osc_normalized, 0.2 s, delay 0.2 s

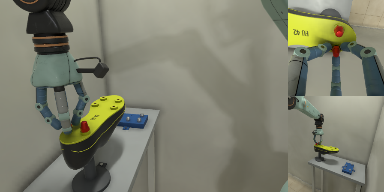R 544 -17 179, 0 0 -100, 55 84 0, 22, tips 0 -19 147, 17 10 147, -17 10 147. Base. Camera 349 329 368, 8 -94 -34, -100 -7 -3

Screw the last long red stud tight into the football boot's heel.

[0.000, 0.000, 0.000, 0.000, 0.000, -0.146, 0.82, 0.000, 0.031, 0.000, -0.027, -0.014, 0.000, 0.026, -0.021, 0.000, 0.000, 0.000, 0.000]
